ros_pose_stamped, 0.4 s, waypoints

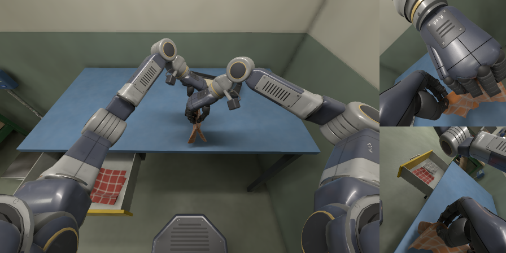R 470 -29 1035, 0 0 -100, 1 100 0, 1, tips 16 42 122, 21 58 125, 4 58 125, -13 54 122, -28 56 110. L 574 -30 1035, 0 -1 -100, 1 100 -1, 0, tips 17 -44 122, 21 -59 125, 4 -57 125, -12 -53 122, -28 -55 109. Base. Head 0 52. Camera 110 -1 1462, 61 0 -79, 0 -100 0
right_pose: {position: {x: 0.4701, y: -0.0294, z: 1.0354}, orientation: {x: 0.005, y: 1.000, z: 0.002, w: 0.001}}
right_gripper: {position: 0.0010}
right_thumb: {thumb_x: 0.0162, thumb_y: 0.0420, thumb_z: 0.1219}
right_index: {index_x: 0.0207, index_y: 0.0582, index_z: 0.1246}
right_middle: {middle_x: 0.0040, middle_y: 0.0578, middle_z: 0.1248}
right_ring: {ring_x: -0.0128, ring_y: 0.0540, ring_z: 0.1220}
right_little: {little_x: -0.0279, little_y: 0.0558, little_z: 0.1096}
left_pose: {position: {x: 0.5739, y: -0.0304, z: 1.0354}, orientation: {x: 0.005, y: 1.000, z: -0.004, w: 0.000}}
left_gripper: {position: 0.0000}
left_thumb: {thumb_x: 0.0167, thumb_y: -0.0438, thumb_z: 0.1216}
left_index: {index_x: 0.0210, index_y: -0.0588, index_z: 0.1253}
left_middle: {middle_x: 0.0045, middle_y: -0.0574, middle_z: 0.1248}
left_ring: {ring_x: -0.0122, ring_y: -0.0529, ring_z: 0.1217}
left_little: {little_x: -0.0276, little_y: -0.0546, little_z: 0.1091}
base: {forward: 0.0000, left: 0.0000, turn_left: 0.000}
head: {pan: 0.000, tilt: 0.908}

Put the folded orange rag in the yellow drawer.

right_pose: {position: {x: 0.4669, y: -0.0283, z: 1.0425}, orientation: {x: 0.004, y: 1.000, z: 0.001, w: 0.001}}
right_gripper: {position: 0.0000}
right_thumb: {thumb_x: 0.0174, thumb_y: 0.0542, thumb_z: 0.1168}
right_index: {index_x: 0.0202, index_y: 0.0490, index_z: 0.1213}
right_middle: {middle_x: 0.0038, middle_y: 0.0556, middle_z: 0.1237}
right_ring: {ring_x: -0.0128, ring_y: 0.0534, ring_z: 0.1220}
right_little: {little_x: -0.0279, little_y: 0.0567, little_z: 0.1096}
left_pose: {position: {x: 0.5710, y: -0.0301, z: 1.0425}, orientation: {x: 0.005, y: 1.000, z: -0.004, w: -0.001}}
left_thumb: {thumb_x: 0.0174, thumb_y: -0.0535, thumb_z: 0.1180}
left_index: {index_x: 0.0203, index_y: -0.0476, index_z: 0.1213}
left_middle: {middle_x: 0.0043, middle_y: -0.0530, middle_z: 0.1227}
left_ring: {ring_x: -0.0122, ring_y: -0.0532, ring_z: 0.1217}
left_little: {little_x: -0.0274, little_y: -0.0562, little_z: 0.1091}
